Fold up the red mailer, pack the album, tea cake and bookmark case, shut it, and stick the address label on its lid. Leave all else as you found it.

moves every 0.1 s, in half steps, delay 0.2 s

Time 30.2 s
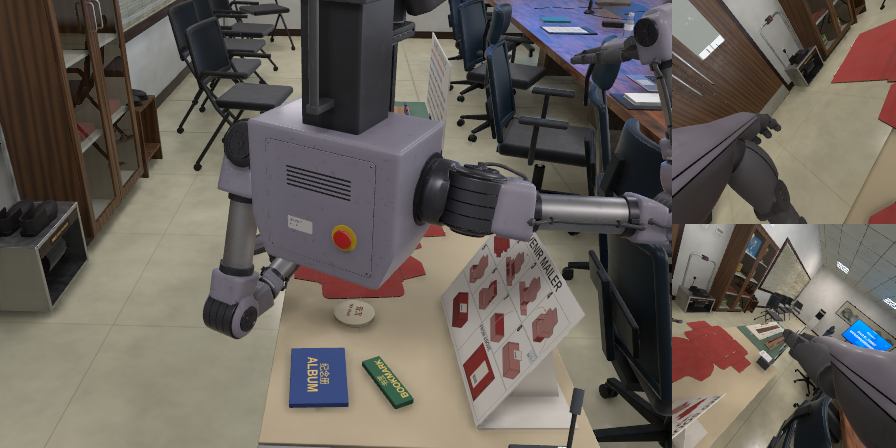C527 R624577540495598521476478595030t555604574i530643597m505653602r480645597l455623584e641611478 L449715596497600495592500461096t515525617i528379614m505378615r482377611l457385593e446687514

Lt501509494
L503500499t501510493
Lt501512493
Lt501512492
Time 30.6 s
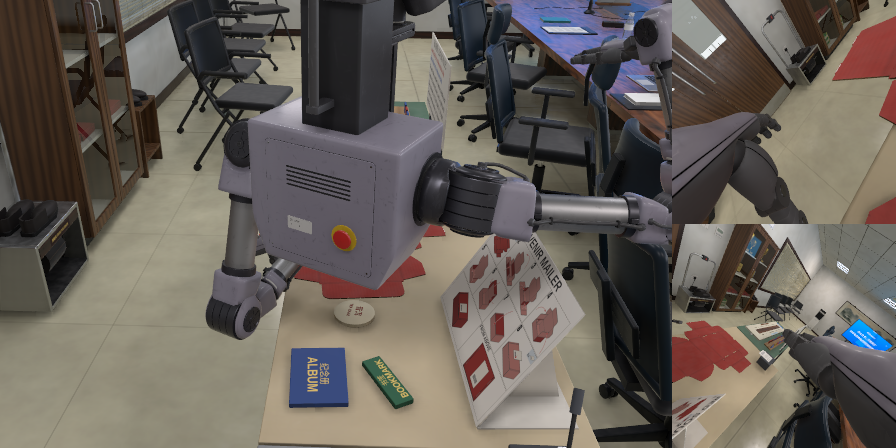C527 R624577540495598521476478595030t555604574i530643597m505653602r480645597l455623584e641611478 L449715596497600495592501461096t514523618i528379614m505378615r482377611l457385593e447687514

Lt501513492
Lt501513491
R503500499 Lt502514490i500498499m500499499r500499499l499498497
R503524502492500497500 Lt502517485i501495496m500495496r499495496l499496496
R501554506483500496500 L507498500t502522480i501492493m500492493r499492493l498492492
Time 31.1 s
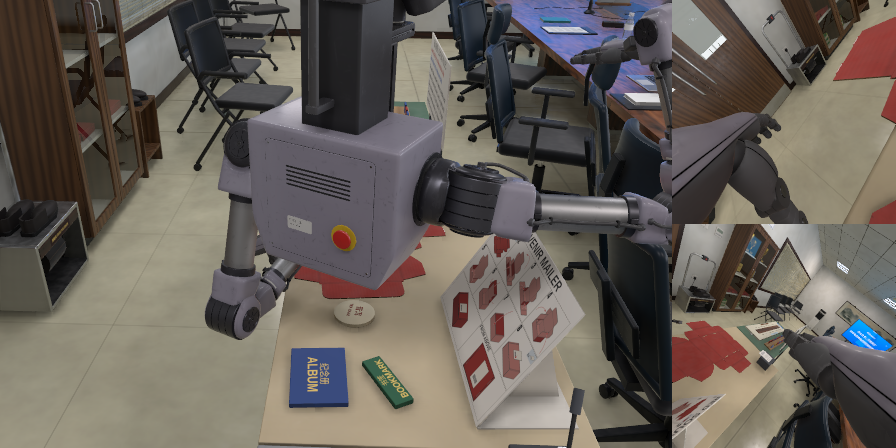C527 R624577540495598521476478595030t555604574i530643597m505653602r480645597l455623584e641611478 L449715596497600495592501461096t514525617i528379614m505378615r482377611l457385593e447687514

R500574507479500496500 L504476501t503524476i501491492m500491492r499493493
R503576507479498496500 L503450502502500497500t503524475r499494494
R501578503477498495500 L499432502507502500500t500507493l499496495
R494578501477496495500 L491430503509506504500t498501499m500499499l499496495
